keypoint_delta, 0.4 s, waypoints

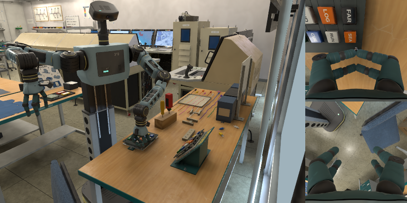R -531 358 886, 1 100 0, 7 0 -100, 78, tips 19 -47 131, 19 47 131, -19 47 131, -19 -47 131. L -80 668 1053, -4 100 -8, 85 0 -52, 0, tips 19 7 109, 19 -8 109, -19 -6 108, -19 6 108. Base. Camera 703, 0 35 94, 100 1 0

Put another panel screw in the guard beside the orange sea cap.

R500500500500500505501500496t500500500i500500500m500500500r500499500 L498506497500500500500500500t500496498i500506496m500505497r500496497 B500500500
